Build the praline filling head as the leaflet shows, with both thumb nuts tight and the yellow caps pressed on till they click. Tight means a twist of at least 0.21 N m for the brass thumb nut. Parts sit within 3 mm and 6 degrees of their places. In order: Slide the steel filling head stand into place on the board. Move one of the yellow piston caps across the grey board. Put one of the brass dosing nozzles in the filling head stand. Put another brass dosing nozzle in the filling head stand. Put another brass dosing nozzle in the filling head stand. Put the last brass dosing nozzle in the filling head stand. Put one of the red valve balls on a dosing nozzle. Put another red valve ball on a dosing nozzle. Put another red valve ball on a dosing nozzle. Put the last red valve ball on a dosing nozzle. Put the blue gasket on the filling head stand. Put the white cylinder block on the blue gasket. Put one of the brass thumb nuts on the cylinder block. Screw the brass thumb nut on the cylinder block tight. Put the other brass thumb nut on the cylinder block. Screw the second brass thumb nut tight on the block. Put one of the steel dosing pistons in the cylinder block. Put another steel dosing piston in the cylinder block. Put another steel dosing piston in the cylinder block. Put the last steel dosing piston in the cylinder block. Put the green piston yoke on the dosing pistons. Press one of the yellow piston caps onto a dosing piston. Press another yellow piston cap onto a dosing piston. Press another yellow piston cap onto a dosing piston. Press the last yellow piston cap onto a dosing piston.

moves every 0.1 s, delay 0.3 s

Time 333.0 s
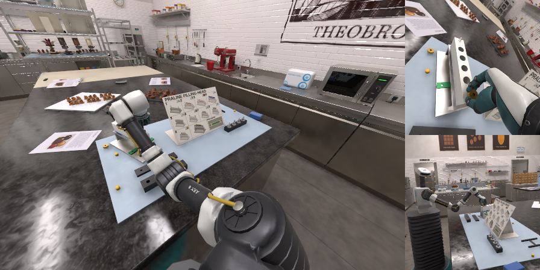C536 R428600392498600500477500597015t517532623i524557625m507567627r490541558l479540553e475599319 E442534

R506498494499543498500t498516495m499484494r500501499l500501499
R506498492499525498500
hold
Rt496516494r499501499
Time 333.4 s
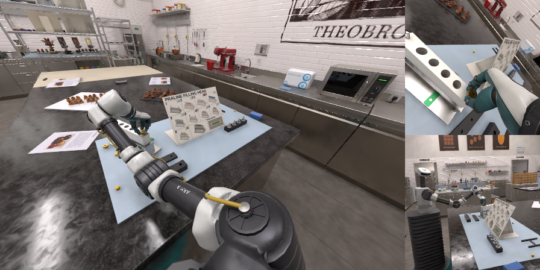C536 R428599392498600501540500592015t520532623i525558626m507566627r490541557l478541552e466590316 E442534

hold
Rt496513496i497490497m499488496
R504499492499499499500t498505499i499496499m500496499
R504499492499495499500t499499500i500500499m500501500r501499500
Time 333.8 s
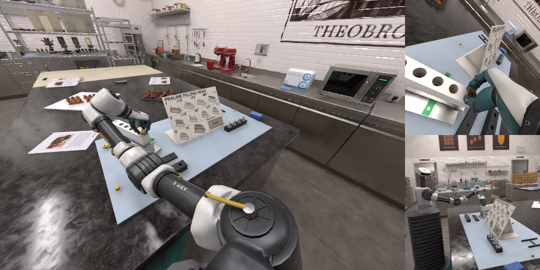C536 R429599392499600501559500581014t523533623i525559626m507565626r490542556l478542551e464585315 E442534

R503499493499481499500t498496500i499502499m500503499
R503499495499464498500t497494500i499502499m500504499
R501500497499451499500t495491501i499506499m500505499r500500503l500500502
R500500498499447499500t494495501i498503498m499502499r500499503l501498505
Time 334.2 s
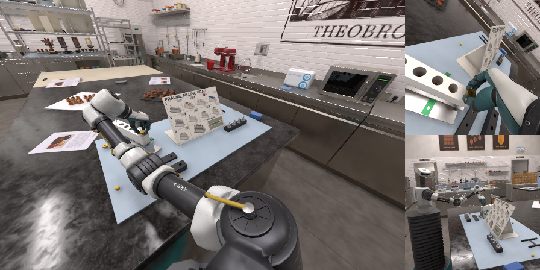C536 R429599391499600501555499583019t525532624i527564627m507568627r490542556l478542551e465588315 E442534

R499499498500445499500t494498500i497501498m499499499r500499507l500499503
R500498499500444500500t496500500i496499499l500498505
R500498499500444500500i498499500m500498500r499500503l500499504
R500498498500444500500i500498500m500498500r499500502l501499503
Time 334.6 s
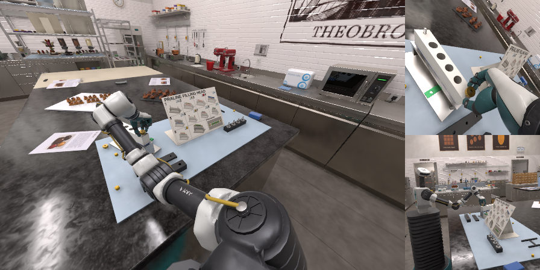C536 R428600391500600500493500600032t518524624i526571625m507572625r491541559l479541554e474599319 E442534

R500498497500445500500m500498500r500500502
R500498498499445500500r500500502l500500501
R500497498499445501500m500498500l500500501
R500497498499445501500r500500501
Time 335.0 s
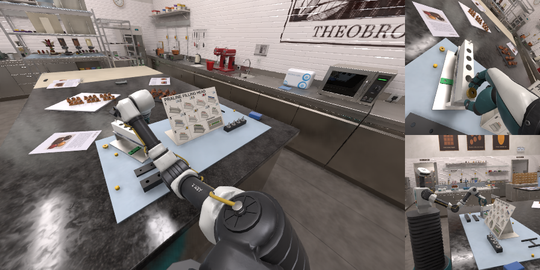C536 R428600391501600501426500567031t516524624i523570625m506570626r490540564l479539559e487599329 E442534

R501497498500452501500
R501497498500462501500m500501500
R501498499500468501500m500501500
R500498498500472500500t499505500i500497501m500494500
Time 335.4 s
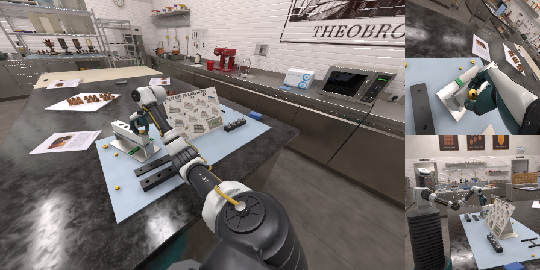C536 R428600391501600500400501498030t516524624i524569625m506569626r490540566l478539560e488587336 E442534

R500498497500481500500m500494500
R500497497500490500500t500505500i500496500m500494500
R501498498500498500500t500500499i500494500m500499500
R501498498500504500500i500494499m500499499
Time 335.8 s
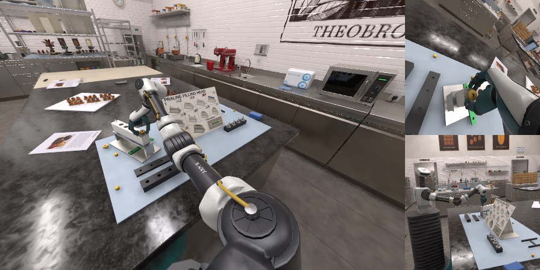C536 R428600392500600500408500460028t515525624i524569625m506568626r490540566l479539560e484576337 E442534

R501499498500515500500i500494500
R501498498501525500500i500495500
R501498497500530500500t499500500i500495500
R501498498500536500500t500504500i499498499m500497499
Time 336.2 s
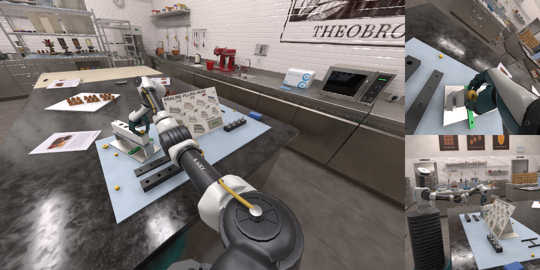C536 R428600391500600500410500456023t516525624i524561625m506565626r490540566l479539560e483575337 E442534

R501498499500545500500t501512498i499496498m500494498r500500498l500500498
R501499499500553500500t502519495i498492497m500490496r500500497l501500497
R502498499500555500500t501518494i498490496m499488495r500500497
R502498499500555500500t501517495i498489496m499485494r500500497l501501497
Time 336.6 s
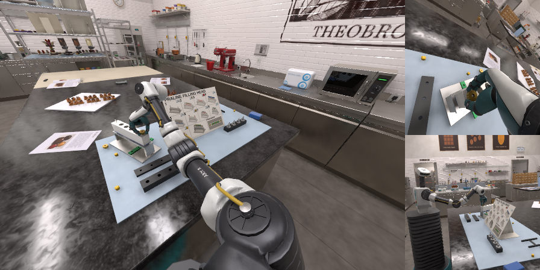C536 R428600391500600500400500500020t515526624i524558625m506565626r490540566l479539560e490591335 E442534

R503498500500555500500m499483494r500500497
R504498499500556499500r500500497l500500498
R504498498500556498500t500514495r500500497l500500498
R505499498500556498500m498482493l500500498
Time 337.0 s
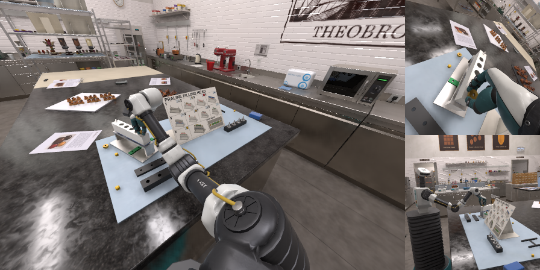C536 R428600391499600500427500568015t516532623i524557625m507566626r490540562l479540556e485601326 E442534

R505499497500556498500t499513496r500501497l500501498
R506498496499555498500
R506498495499553498500
R506498494499545498500t498516494i497489496m500485494r499501499l500501499
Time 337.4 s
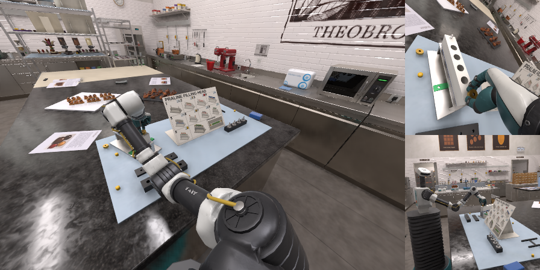C536 R428600392498600501494499600015t518533623i525558625m506567627r490540559l479540553e472597317 E442534

R505498492499526498500
hold
Rr500502499
hold
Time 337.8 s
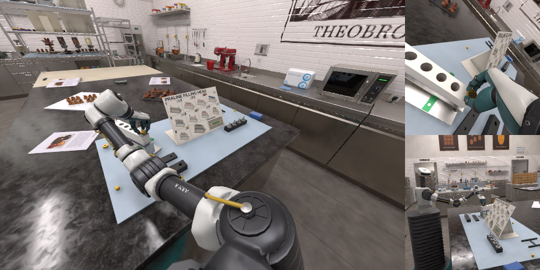C536 R428600392499600501552499585015t521532623i525559626m506565626r490541557l478541552e465587315 E442534

Rt495513496i497489497m499488496r500501500
R504498492498499499500t498505499i499495499m500495499r500499500
R504498492498497499500t500499500i500500499m500501500
R503499493498482499500t499497500i500502499m500502499
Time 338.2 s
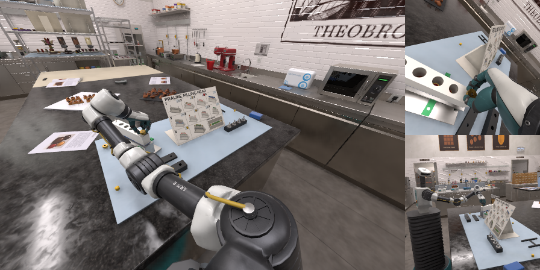C536 R428600392499600502559499581015t523533623i525560626m506565626r490543556l478542551e464585315 E442534

R503500494499465499500t498495500i499503499m500504499
R501500497499452499500t495492501i498505499m500504499r500500503l501498502
R500500498499447499500t494495501i497503498m500502499r500499503l501497503
R499499499499444499500t494497500i497501498m500500499r500498507l500498505
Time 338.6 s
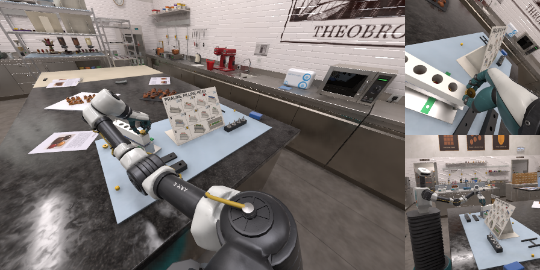C536 R429599391499600501552499585021t524531623i527566627m506568627r490542556l478542551e464588316 E442534

R499499499500444500500t496500500i497499499m500499500r500499505
R500498498500444500500i499498500r500500504l501500503
R500498497500444500500t498500500m500499500r500500502l501500502
R500498498500444500500i501499501r500500502
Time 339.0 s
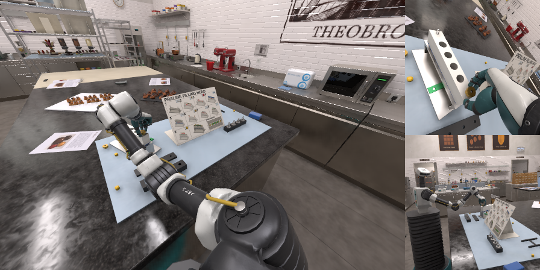C536 R428600392500600500486500599031t518525624i524571625m506571625r490541560l479539555e474599319 E442534

R500498498500444500500m500498499r500500502l500500502
R500498498499444500500
R500497498499444501500m500498500
R500497498499450501500
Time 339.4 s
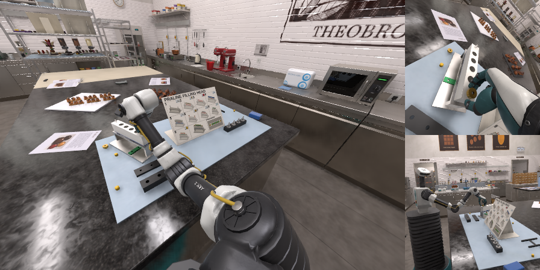C536 R428600391501600501422500562030t515525624i523570625m506571625r490540564l479539558e487600329 E442534

R500497498500460501500m500500501
R500497498500467501500m500501500
R500498498500471500500t500503501i500494500m500495500
R501498497500479500500
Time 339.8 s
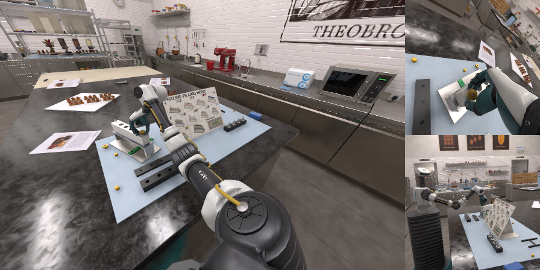C536 R428600391501600500401501487029t515525624i524570626m506569625r490541566l479539559e487584337 E442534

R501498496500489500500t500504500i500493500m500495500
R501498497500498500500t500500499i500493500m500497500
R501498498500504500500i500493499m500499499
R501498498500514500500i500493499
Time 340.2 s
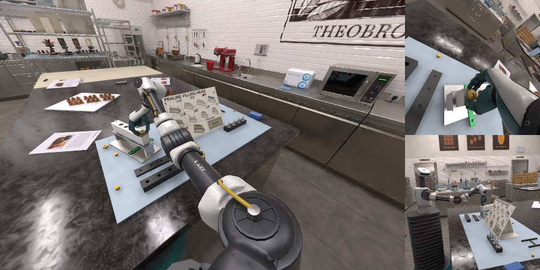C536 R428600391500600500411500455025t515525625i524565626m506565626r490541566l479539559e482573337 E442534

R501498498500524500500t500504499i500498499m500498499
R501498498500530500500t501512498i499495498m500493498r500500499l500501499
R501498499500536500500t502519496i498492497m499490497r500500497l501500497
R501498499500544500500t502521494i498490496m499488495l501500497
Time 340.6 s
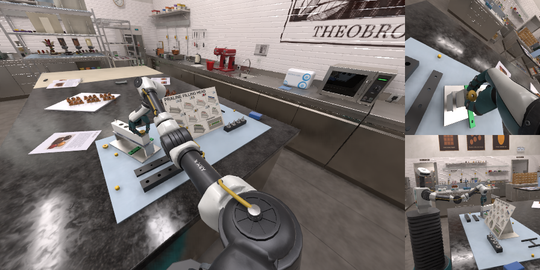C536 R428600391500600500407500464022t515524624i524558626m506565625r490541566l479539559e486580337 E442534

R501499499500551500500i498489496m499486494r500500497l501501497
R501499499500554500500r500500497l501500497
R502498499500555500500i497489496r500500497l500500498
R503498498500556499500m499485494r500500497l500500498
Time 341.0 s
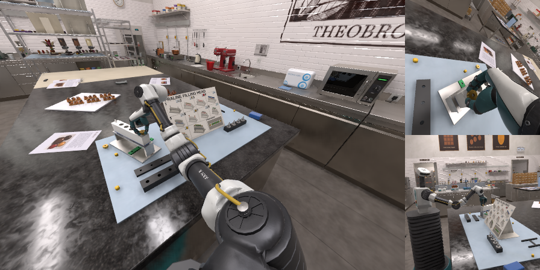C536 R428600391500600500401500517017t515529624i524557625m506565626r490541563l479539557e491594334 E442534

R503498498500556499500
R504498498500555498500t502516495r500501497l500501498
R505499497500556498500
R505499496500556498500
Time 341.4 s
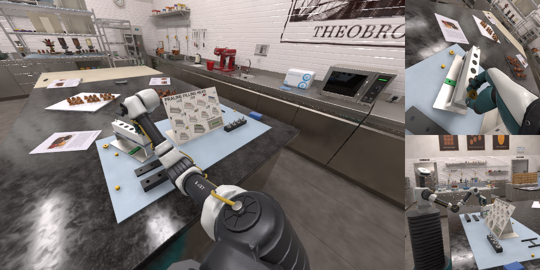C536 R428600391499600500440500580016t515531623i524558626m506566626r490540559l479540554e482601324 E442534

R505498495499555498500t499515495i497485494m500483493r499501499l500501499
R505498495499554498500
R504498494499546498500
R504498493499528498500t497515495r500501499
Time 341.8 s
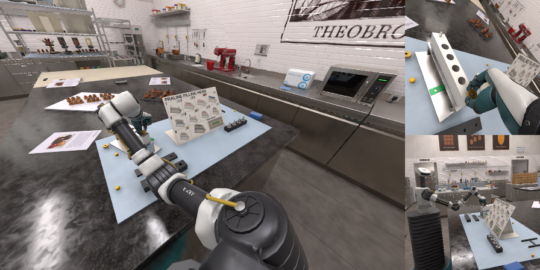C536 R428600392498600501502499600017t517531623i525560626m505566626r490541557l479540552e473598317 E442534

hold
hold
R503498492499499499500t499517495i496489496m500489496
R503498492499494499500t499508498i498495498m500495498
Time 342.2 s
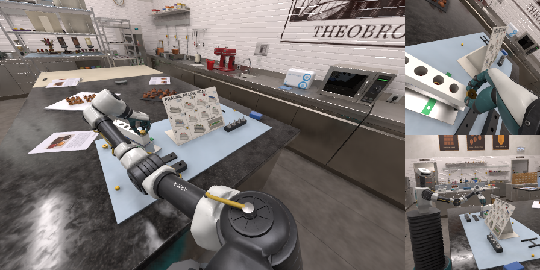C536 R429600392499600501559499581017t518530624i526559626m506564626r490542556l478541551e464585315 E442534

R503498492498478499500t499499500i500500499m499500500
R503499493498462498500t498496500i500501500m500502500
R502499495499451498500t498494500i499501499m500503499
R501500497500446499500t498494500i499505498m500504499r500499502l500499502
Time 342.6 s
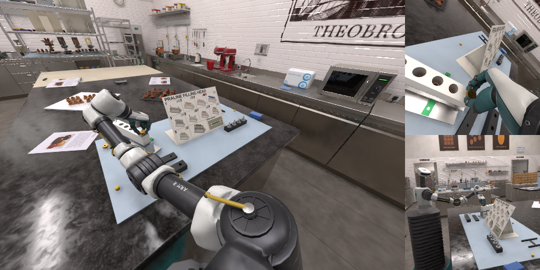C536 R428600392499600502557499582018t520531624i526561626m506565626r490543556l478541551e464586315 E442534

R499500498499444499500t498498500i498503498m500504499r500498506l500498505
R499499498500444499500t498499500i497502498r500500505l500499504
R499498498500443500500t498500501i497500500m500499500r500499503
R500499498500443500500r500500502l501500502
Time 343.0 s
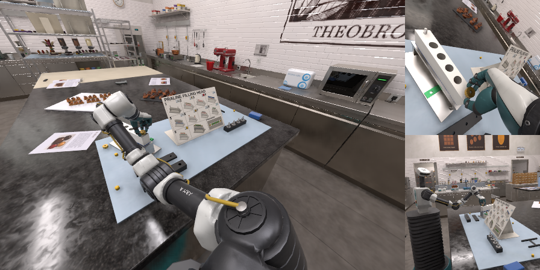C536 R429600392500600501492499600031t518524624i527570625m506570626r490542557l478541552e474600319 E442534

R500498498499443500500i499499501r500500502
R500498498499444500500m500498500r500500502
R500497498499444500500i500499500r500500502l500500502
R500497498500445501500r500500502
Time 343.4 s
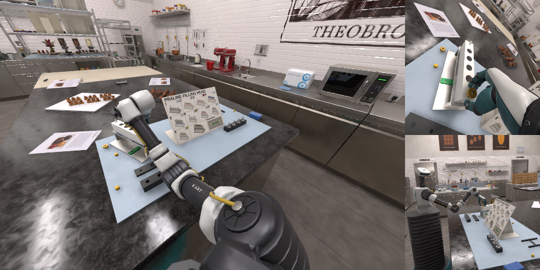C536 R428600392500600501432500573032t516524624i524571625m506571626r490541562l478540556e485601327 E442534

R500497498500452501500
R500497498500460501500r500499501l500500501
R500498498499467501500r500499501
R500498497500472501500t500506500i500495500m500495500
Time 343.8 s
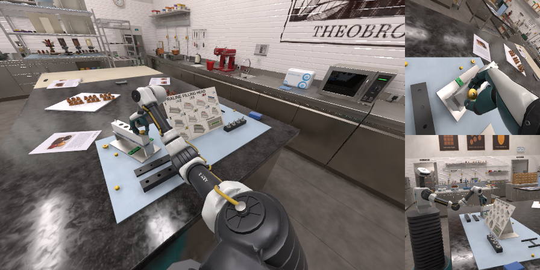C536 R428600391501600501400501498030t515524625i524569625m506569626r490541565l478540559e488587336 E442534

R501498497500482500500
Rt500501500i500495500m500494500
R500498497500500500500i500495500m500497500
R500498498500507500500i500495500m500499499
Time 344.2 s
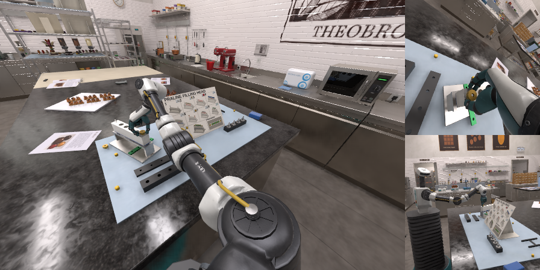C536 R428600391500600500410500456026t516526625i524567625m506566626r490540566l478540559e482573337 E442534

R501498499500517500500i500495500
R502498498500526500500i500495500
R501498497500531500500t500505499i500499500m500499500
R501499498500538500500t500513497i499496498m500495498r500500499l501500499
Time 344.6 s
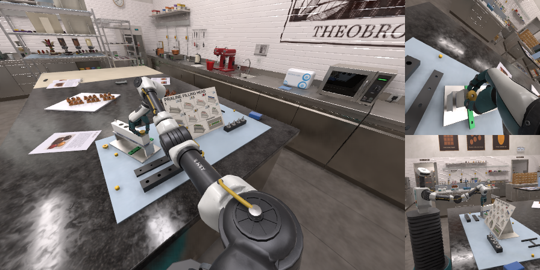C536 R428600391500600500410500456023t516525625i524561625m506564626r490540566l478540559e482573337 E442534

R501499499500547500500t501520495i498493497m500490497r500500497l501500497
R501499499500553500500t502522493i498490496m500487495
R501498499500555500500t501519493r500500497l501500497
R501498499500555500500t501518494i498489496m499484494r500500497
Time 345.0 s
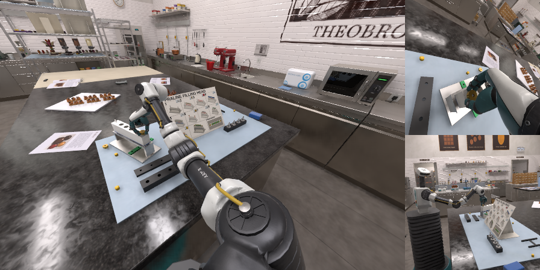C536 R428600391500600500400500504019t515529624i524559625m506566626r490540565l479540559e491592335 E442534

R502498499500556499500m499483493r500500497l500500498
R503498499500556499500t500516495r500500497l500500498
R504498498500556498500
R505498498500556498500m498483493r500501497l500501498
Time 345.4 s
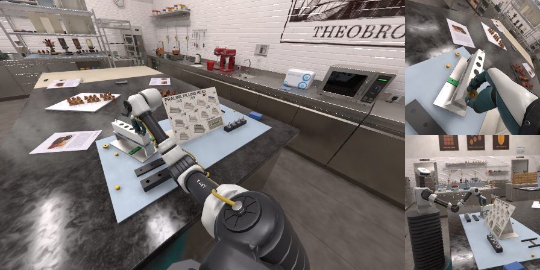C536 R428600391499600500430499571015t517532624i524557625m507567626r490540561l479540555e485601326 E442534

R506498497500556498500
R506498496499555499500
R506498495499552499500t496515495r499501499l500501499
R505498494499541498500
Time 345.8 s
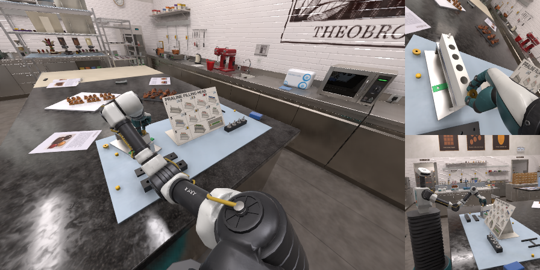C536 R428600392499600500489500599015t518533624i524558625m507567626r490540559l479540553e475599318 E442534

R505498492499522498500t497518493i497489496m499487495r500501499l500501499
hold
hold
Rm500487495r500502499
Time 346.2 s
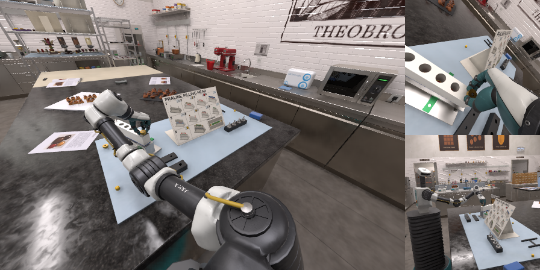C536 R428600392499600501554500584015t521533624i524559625m506566626r490541557l478541552e465587315 E442534

Rt495513496i498490497m500490497r500501499
Rt498504499i499496499m500497499r500499500
R504498493498499499500t499499500i500501500m499501500
R503499493498498499500t499497500i499502500m499503500
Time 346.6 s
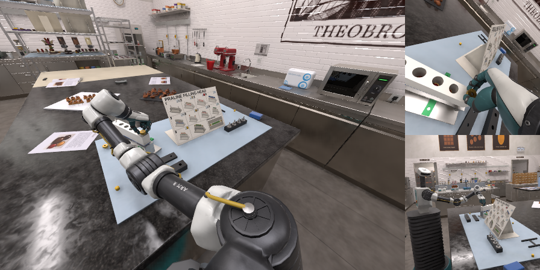C536 R428600392499600502559499580014t524534623i524561626m506566626r490542556l478542551e464585315 E442534

Rt498495500i499503499m500504499
Rt494490500i499507498m500506499r500499502l500498504
R500500498499495499500t491490501i498505498m501503500r500499506l500499503
R499499499499479499500t493495501m501501500r500499505l501498505
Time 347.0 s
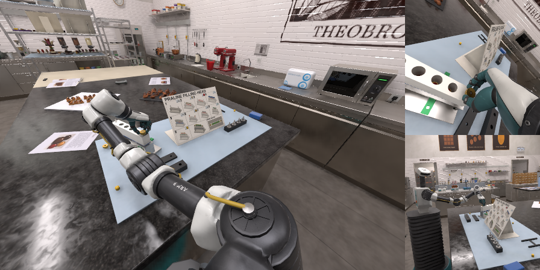C536 R429600391499600501558499581022t525531623i526568627m505568626r490541556l478542551e463586316 E442534

R499499499499462499500i499500500l500500503
R501498499500451500500t498501500r500501504l500500503
R502498498500447500500i500498501l500500502
R501498498500446500500i500499500r500500502
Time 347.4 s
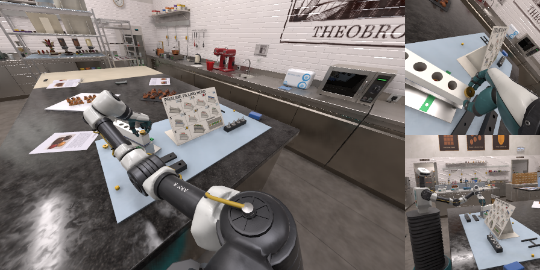C536 R428600392500600500543500590036t516522624i524573625m506572626r490540561l478540556e466592316 E442534

R500498498500446500500i500499500r500500502l500500501
R500498498500445501500
R500498498499445501500l501500501
R500498498499446500500l501499501
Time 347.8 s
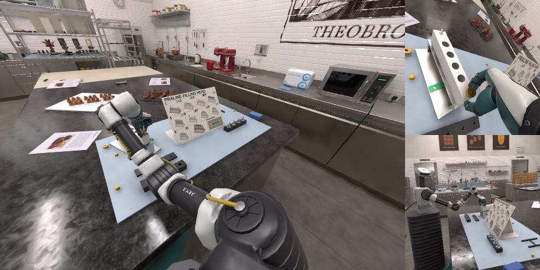C536 R428600392501600500472500596034t515522624i524572625m507572626r491541565l478540558e478601321 E442534

R500498498499446500500
R500498499499446501500
R500497499499446501500
R500497499499452501500
